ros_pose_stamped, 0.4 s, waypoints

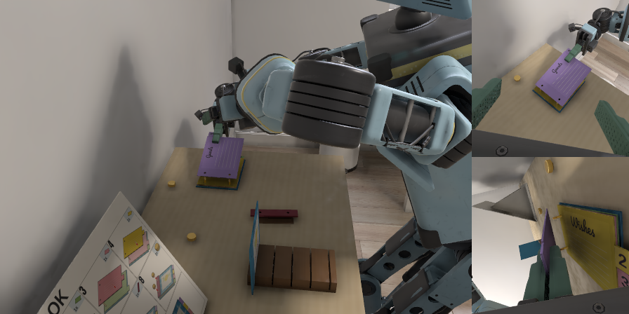R 569 -178 875, -3 96 -29, 1 -29 -96, 2. L 467 70 1085, 49 -65 -58, -83 -55 -7, 110. Base. Camera 270 978 1537, 17 -84 -52, -98 -19 -2
right_pose: {position: {x: 0.5688, y: -0.1783, z: 0.8746}, orientation: {x: -0.803, y: -0.014, z: 0.010, w: 0.596}}
right_gripper: {position: 0.0016}
left_pose: {position: {x: 0.4674, y: 0.0703, z: 1.0853}, orientation: {x: 0.776, y: -0.433, z: 0.418, w: 0.188}}
left_gripper: {position: 0.1100}
base: {forward: 0.0000, left: 0.0000, turn_left: 0.000}

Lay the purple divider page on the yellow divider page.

right_pose: {position: {x: 0.5686, y: -0.1719, z: 0.8589}, orientation: {x: -0.804, y: -0.020, z: 0.009, w: 0.595}}
right_gripper: {position: 0.0000}
left_pose: {position: {x: 0.4670, y: 0.0703, z: 1.0856}, orientation: {x: 0.776, y: -0.433, z: 0.418, w: 0.188}}
base: {forward: -0.0007, left: -0.0002, turn_left: 0.000}
